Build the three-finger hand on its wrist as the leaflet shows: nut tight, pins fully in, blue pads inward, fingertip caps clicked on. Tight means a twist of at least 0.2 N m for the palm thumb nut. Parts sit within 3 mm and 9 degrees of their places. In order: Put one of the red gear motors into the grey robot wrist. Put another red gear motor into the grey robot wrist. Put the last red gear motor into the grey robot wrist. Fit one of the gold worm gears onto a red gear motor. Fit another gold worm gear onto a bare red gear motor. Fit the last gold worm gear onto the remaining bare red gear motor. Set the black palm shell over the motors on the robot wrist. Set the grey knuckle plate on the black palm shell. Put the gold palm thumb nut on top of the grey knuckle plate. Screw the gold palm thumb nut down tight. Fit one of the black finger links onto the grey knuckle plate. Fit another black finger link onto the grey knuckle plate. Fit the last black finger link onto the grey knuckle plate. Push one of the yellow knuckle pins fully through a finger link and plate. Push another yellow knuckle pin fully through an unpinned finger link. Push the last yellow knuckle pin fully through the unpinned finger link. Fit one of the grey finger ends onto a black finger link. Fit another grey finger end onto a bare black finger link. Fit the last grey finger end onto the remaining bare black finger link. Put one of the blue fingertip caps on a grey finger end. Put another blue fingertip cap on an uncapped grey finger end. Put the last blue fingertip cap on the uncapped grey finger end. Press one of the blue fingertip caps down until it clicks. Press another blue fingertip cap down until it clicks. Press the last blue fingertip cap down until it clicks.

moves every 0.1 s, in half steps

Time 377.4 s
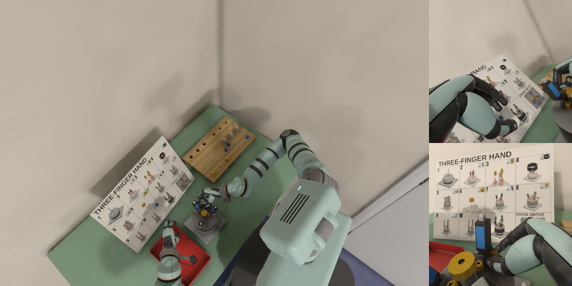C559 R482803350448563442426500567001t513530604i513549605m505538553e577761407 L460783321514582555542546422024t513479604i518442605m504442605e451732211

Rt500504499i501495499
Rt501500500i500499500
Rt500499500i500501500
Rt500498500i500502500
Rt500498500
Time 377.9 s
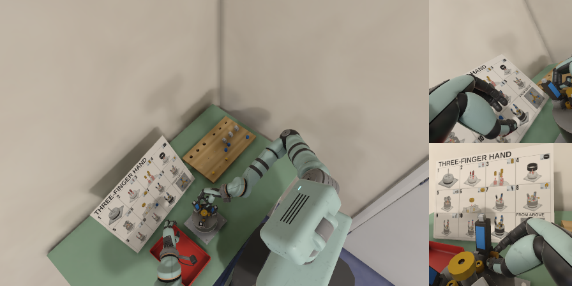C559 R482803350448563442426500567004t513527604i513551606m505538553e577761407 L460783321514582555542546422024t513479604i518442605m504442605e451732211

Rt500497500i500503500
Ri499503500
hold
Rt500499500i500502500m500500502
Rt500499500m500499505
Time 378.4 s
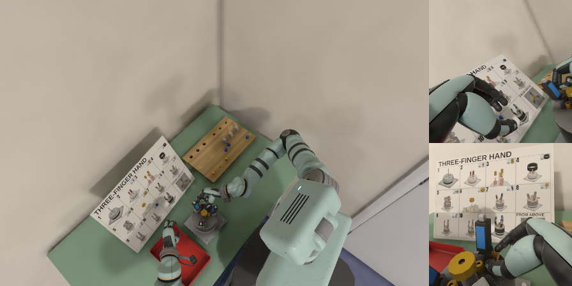C559 R482803350448563442426500567009t513525604i513555606m505538554e577761407 L460783321514582555542546422024t513479604i518442605m504442605e451732211

Rt500498500m500499504
Rm500498504
Rm500499504
Rm500499503
Rm500500502
R503496501m500501502 L504498495
R506492506 L506502491501500502500
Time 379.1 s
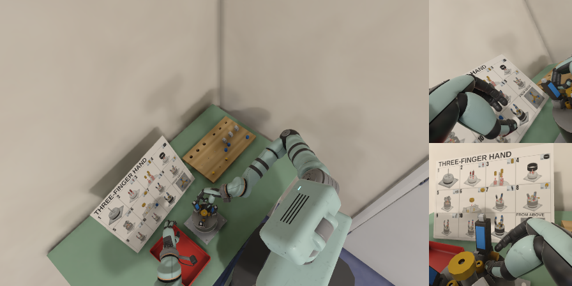C559 R482802351448563442426500567010t513523604i513555606m506536561e577761408 L460783320514582555542546422024t513479604i518442605m504442605e451732210

R511484510 L508504486501498506500
R516478514 L510506478501498509500
R518476517501500497500e510466515 L514512470501496513500e512510478
R514474519506500494500e502456518 L517516463502494518500
R509472522511500491500t500498500i500502500 L517516463503496517500
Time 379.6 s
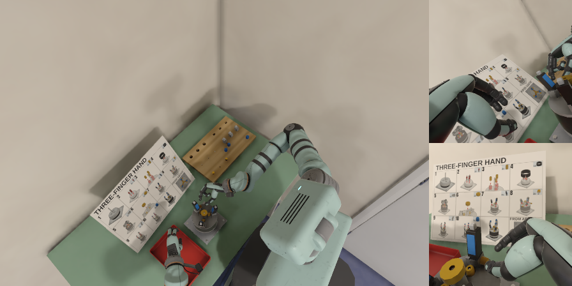C559 R486797355449565444426500567010t513523604i513555606m506536562e580753411 L463787314503582557539551424024t513479604i518442605m504442605e454735204

R508474524517500485500 L514514470503498512500
R508474528522500479500 L511508479501498509500
R507476531526498477500 L508504486500498504500
R507478531527498476500 L504502491
R507480531527500476500 L504500495
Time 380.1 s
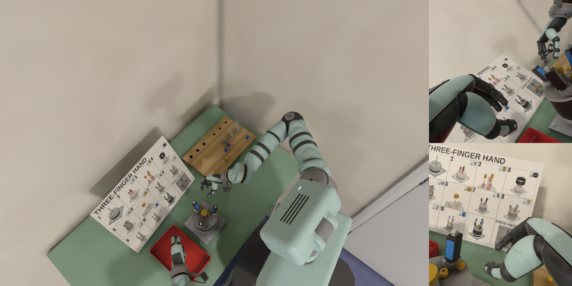C559 R488792364464584459425500567013t513521604i513557606m506536562e575738414 L465789308496582558537555425024t513479604i518442605m504442605e458738200

R506480532527500476500e471448502
R506484529527498476500e468452498
R506486529526498477500
R506486529526500477500
R505490527527500476500
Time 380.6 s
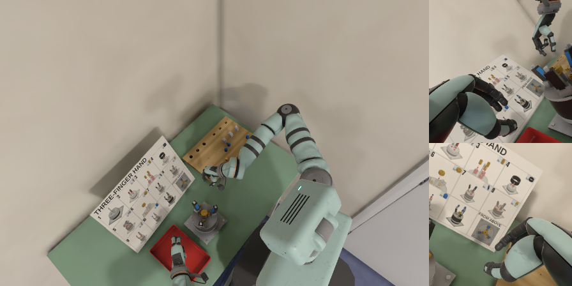C559 R490789373484597482425500566013t513521604i513557606m506536562e568727414 L465790308496582558537555425024t513479604i518442605m504442605e458738199

R504492528527500476500
R504494528527500476500
R505496527527500476500
R505500527527500476500
R506504529527500476500
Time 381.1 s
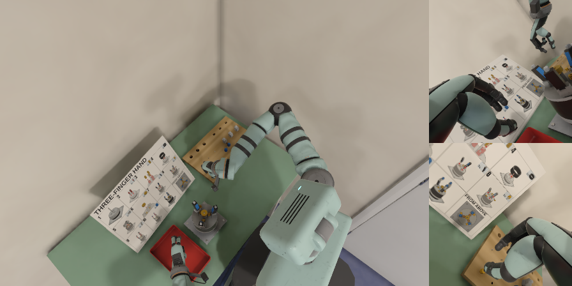C559 R491789382507599508425500566013t513521604i513557606m506536562e559722412 L465789308496582558537555425024t513479604i518442605m504442605e458738199

R505506527528498478500
R502508527527498479500
R504514526526500477500
R506518525528500478500
R505522523528500478500
